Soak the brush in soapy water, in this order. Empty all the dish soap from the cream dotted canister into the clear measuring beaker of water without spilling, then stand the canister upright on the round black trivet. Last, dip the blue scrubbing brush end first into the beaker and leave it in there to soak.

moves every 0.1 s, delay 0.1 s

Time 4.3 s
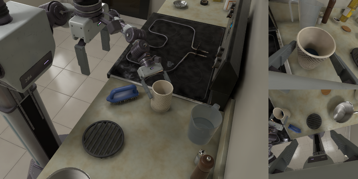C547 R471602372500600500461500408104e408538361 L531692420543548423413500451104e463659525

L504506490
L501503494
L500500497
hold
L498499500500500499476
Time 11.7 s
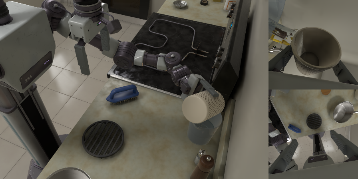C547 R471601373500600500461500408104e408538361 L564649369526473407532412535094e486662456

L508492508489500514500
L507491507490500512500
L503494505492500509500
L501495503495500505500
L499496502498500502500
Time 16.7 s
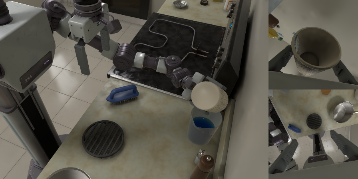C547 R471601373500600500461500408104e408538361 L569646374533462413550429550094e485662454

hold
hold
hold
hold
hold
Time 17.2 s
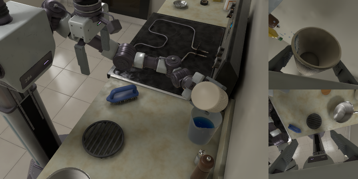C547 R471601372500600500461500408104e408538361 L569646374533462413550429550094e485662454

hold
hold
hold
hold
hold
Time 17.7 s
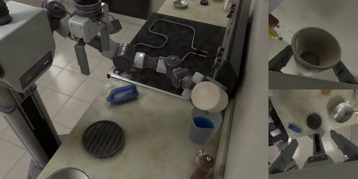C547 R471601373500600500461500408104e408538361 L569646374533462413550429550094e485662454

hold
hold
hold
hold
hold
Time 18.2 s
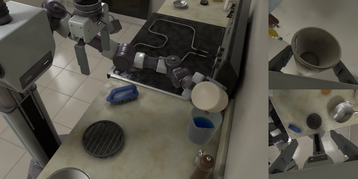C547 R471601372500600500461500408104e408538361 L569646374533462413550429550094e485662454

hold
hold
hold
hold
hold
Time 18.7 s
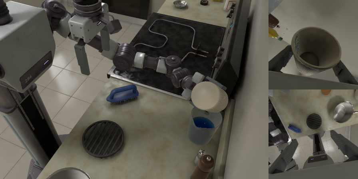C547 R471601373500600500461500408104e408538361 L569646374533462413550429550094e485662454

hold
hold
hold
hold
L494498498501500498500
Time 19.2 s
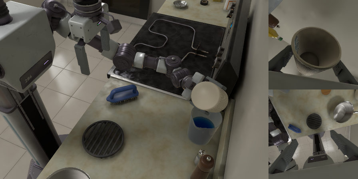C547 R471601373500600500461500408104e408538361 L569646374533462413550429550094e485662454

L491498495504500494500
L488499492509500489500
L484500490512500484500
L482501488515500481500
L481503487516500480500
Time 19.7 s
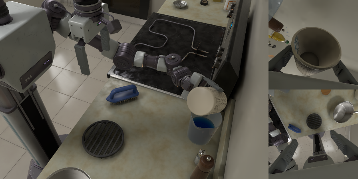C547 R472601372500600500461500408104e408538361 L564647370526471408535414537094e486663456

L481503487517500479500e503497509
L482505488517500478500
L484504489517500478500
L486504490517500479500
L486504491517500479500
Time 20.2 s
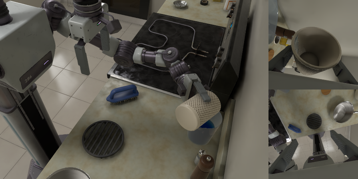C547 R471601373500600500461500408104e408538361 L556651363520494402496400505094e487662461

L487504493517500479500
L485503494516502478500
L481502496514504478500
L467499499509509478500
L452495502505514479500
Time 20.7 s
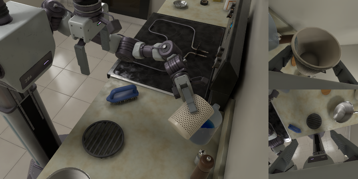C547 R471601372500600500461500408104e408538361 L548653360518516403457413477094e488660466

L442493505502518480500
L439492506501520480500
L438494506500521480500
L440497506500521481500
L440503506500521481500
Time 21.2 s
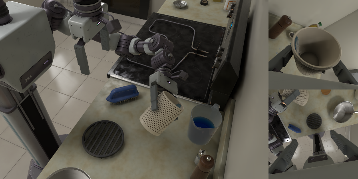C547 R471601373500600500461500408104e408538361 L518651362492519402422438494094e486662474

L441508506500521481500
L442513507501521481500
L445517508501520481500
L446522508501520481500
L447526508500521481500
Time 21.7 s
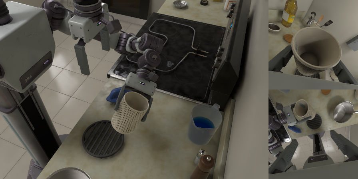C547 R471601373500600500461500408104e408538361 L489659366465530411408470526094e486662477

L449529508500521481500
L451531507501520481500e503495498
L460531506501515485500e504493501
L472531505501511489500
L485529504500506495500
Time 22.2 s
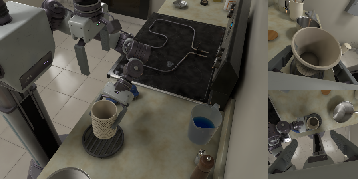C547 R471602372500600500461500408104e408538361 L464676369450546426417498555094e486662477

L494526502
L498520501500500500500
L499513500
L499508499
L498506499
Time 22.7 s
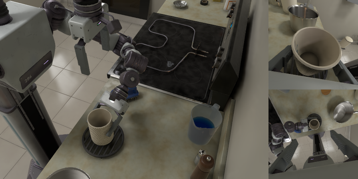C547 R472602373500600500461500408104e408538361 L462688370449547428419500558094e483666478

L498503500
L499500500501500500500
hold
L499498500
hold
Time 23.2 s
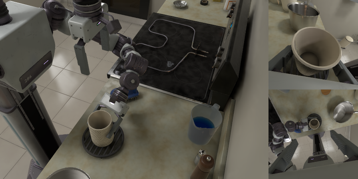C547 R471601372500600500461500408104e408538361 L462689370449548429419500558094e483667478

hold
L499499500
L501499500
hold
hold
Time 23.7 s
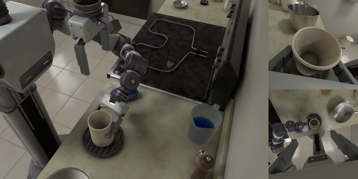C547 R471601372500600500461500408104e408538361 L463690370449548429419500558094e483666478

L498499500
hold
L498499500500500500510
hold
hold
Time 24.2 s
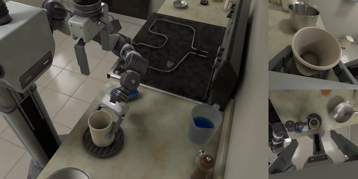C547 R471601372500600500461500408104e408538361 L463690370449548429419500558096e483666478

hold
L499500501
L501497503
L504492506
L507486511
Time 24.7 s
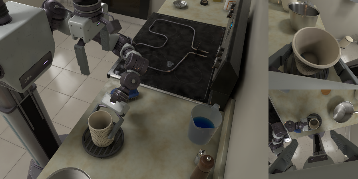C547 R471602372500600500461500408104e408538361 L463689370449548429419500558104e483666479

L509482515
L511476518
L512472519
L514469519
L512470517e509472516
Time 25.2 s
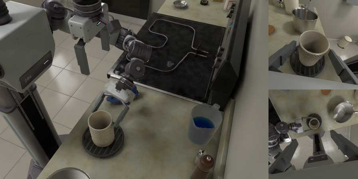C547 R471601373500600500461500408104e408538361 L470677380449548428419500558104e487657486

L508476513e508475514
L505485508
L502493503
hold
hold
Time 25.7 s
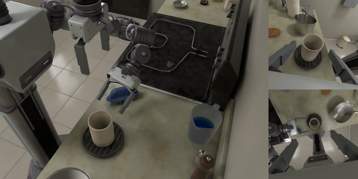C547 R471601373500600500461500408104e408538361 L474668385449548429419500558104e489650491

hold
L498499500
hold
hold
hold
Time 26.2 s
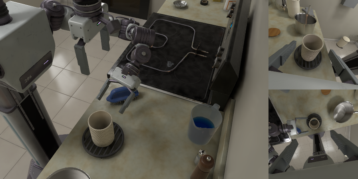C547 R471601373500600500461500408104e408538361 L474668385449548429419500558104e489650491

hold
hold
hold
hold
hold
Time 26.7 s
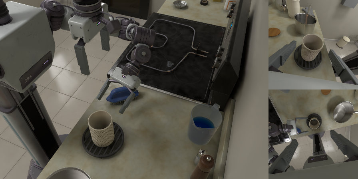C547 R471601373500600500461500408104e408538361 L474668385449548429419500558104e489650491

hold
L501498505501502498493
L506497512502505497472e506482502
L513495523503510495500e510463506
L519495533504514494500e512448506
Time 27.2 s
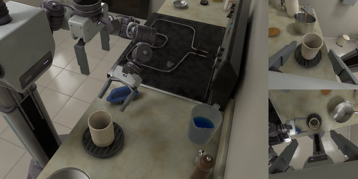C547 R471601373500600500461500408104e408538361 L476668389446551432422501563094e491642492

L525497541505516493500e511440502
L527501546506517492500e509439495
L528506548506516492500e505442489
L527512547506516492500e505447481
L526516546506515492500e503453473
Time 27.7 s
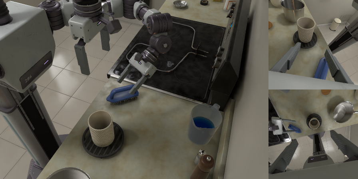C547 R471601373500600500461500408104e408538361 L490669413437563455444503583076e495612491

L525518544505514493492e502459467
L524519541505512494500e501467464
L522518538505511494491e501478464
L515514529504509495500e501489470
L508509517503506497500
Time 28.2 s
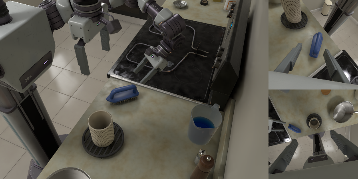C547 R471602372500600500461500408104e408538361 L504678435437573474464501593067e495597477

L502505508502503498500
hold
hold
hold
hold
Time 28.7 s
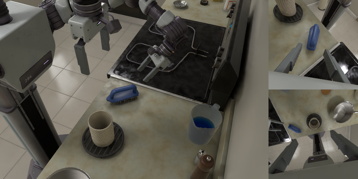C547 R471601373500600500461500408104e408538361 L505680438437575478467500594067e495597475

hold
L497500499
L497500498
L497500499
hold
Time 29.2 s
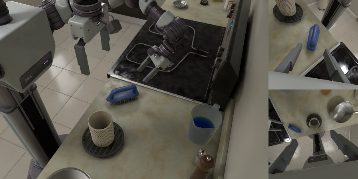C547 R471601373500600500461500408104e408538361 L505680438437575478467500594067e495597475

hold
hold
hold
hold
hold
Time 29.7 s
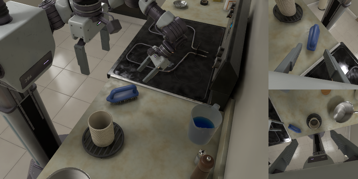C547 R471601373500600500461500408104e408538361 L505680438437575478467500594067e495597475

hold
hold
L496503499500500500497
L493509498500501500489
L489518497
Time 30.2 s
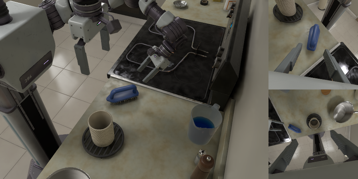C547 R471601373500600500461500408104e408538361 L504681438437575478467500595062e496598476

L486525496500500500491
L484527496500500500500
L484525496500501500493
L485520496
L488516496
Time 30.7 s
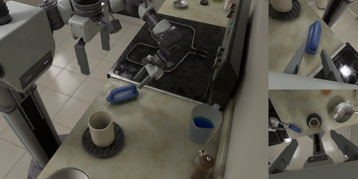C547 R471601373500600500461500408104e408538361 L498695436436574479469500595044e497608481

L490512497
L492509498
hold
L498500499500499500497
L499499499500499500497
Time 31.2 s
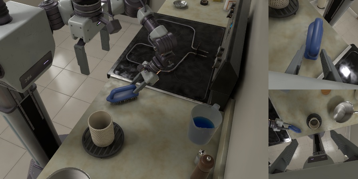C547 R471601373500600500461500408104e408538361 L495700435436574479469500595044e497611483

L498499500500500500460
L498499500500500500460
hold
hold
hold
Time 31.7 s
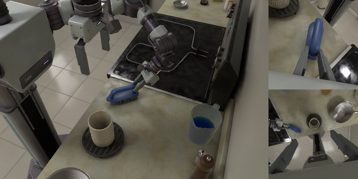C547 R471601373500600500461500408104e408538361 L495700435436574479468500595026e497611483

hold
hold
hold
hold
hold
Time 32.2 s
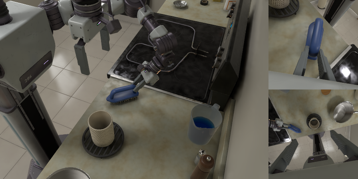C547 R471601373500600500461500408104e408538361 L495700435436574479468500595026e497611483

L499498500
hold
hold
L498499500
hold
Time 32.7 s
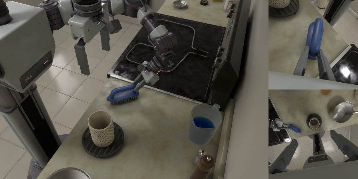C547 R471601373500600500461500408104e408538361 L495700435437574479468500595026e496611483

L498498500
L498492500
L498485499
L500475498500501498500
L502467496499502496500
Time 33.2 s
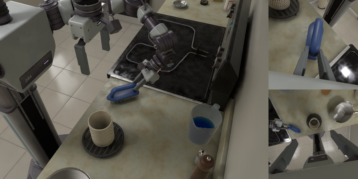C547 R471601373500600500461500408104e408538361 L495696435437575479468500595026e496607484

L507462493499503492500
L511461490499505487500
L517458487499507482500
L522455483499508479500
L524454482499508477500e488460490
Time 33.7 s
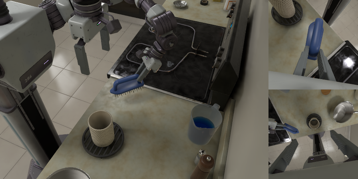C547 R471601373500600500461500408104e408538361 L503675430455587482478508597026e492590485

L524455481498509476500e487462489
L527457478498509476500e487466487
L531459476498509476500
L534462473498509475500
L537466470498509475500
